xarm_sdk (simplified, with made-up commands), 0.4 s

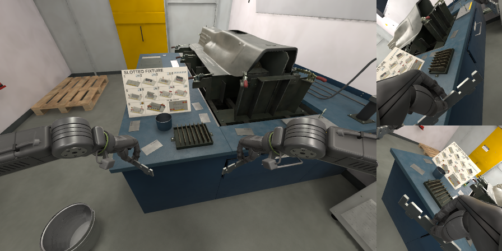R 428 -183 938, 0 0 -100, 86 50 0, 0, tips 13 33 104, 20 45 106, 6 45 105, -8 36 47, -18 35 43. L 427 185 937, 0 0 -100, -86 51 0, 0, tips 12 -33 104, 20 -45 105, 5 -45 106, -8 -36 47, -18 -35 43. Base. Head 0 40. Camera 138 2 1328, 76 0 -65, 0 -100 0
right.set_servo_cartesian([427.5, -183.2, 937.6, 179.9, 0.0, 120.2])
right.set_gripper_position(0)
right.move_thumb(13.1, 33.5, 104.4)
right.move_index(20.1, 45.5, 105.7)
right.move_middle(6.0, 44.7, 105.4)
right.move_ring(-8.1, 35.7, 46.9)
right.move_little(-18.2, 34.7, 42.7)
left.set_servo_cartesian([426.7, 184.7, 937.5, 179.7, 0.0, -120.4])
left.set_gripper_position(0)
left.move_thumb(12.5, -33.3, 104.3)
left.move_index(20.1, -45.1, 105.1)
left.move_middle(5.5, -44.8, 105.9)
left.move_ring(-8.3, -36.4, 46.9)
left.move_little(-18.3, -35.5, 42.9)
base.move(0.0, 0.0, 0.0)
head.move(0.0, 40.1)

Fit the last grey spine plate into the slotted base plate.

right.set_servo_cartesian([427.6, -183.5, 938.1, 179.9, -0.1, 120.2])
right.move_thumb(14.1, 48.5, 97.4)
right.move_index(18.1, 37.5, 101.7)
right.move_middle(4.6, 36.1, 100.6)
right.move_ring(-8.2, 35.0, 47.5)
right.move_little(-17.9, 34.7, 42.7)
left.set_servo_cartesian([426.8, 184.4, 938.1, 179.7, 0.0, -120.4])
left.move_thumb(12.5, -47.3, 98.3)
left.move_index(19.0, -41.0, 103.7)
left.move_middle(4.5, -34.7, 99.9)
left.move_ring(-8.4, -36.6, 46.7)
left.move_little(-18.0, -35.5, 43.0)
base.move(19.7, -81.4, 1.0)
head.move(0.1, 40.1)
